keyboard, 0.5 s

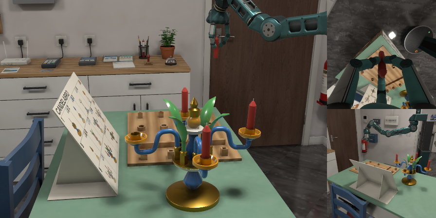R 233 270 1665, -2 100 0, 42 1 -91, 12, tips 0 -12 151, 11 7 151, -15 9 151. Base. Camera 571, 0 32 95, 100 1 0

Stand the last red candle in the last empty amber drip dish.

> a1 f1 s1 index 0 0 1
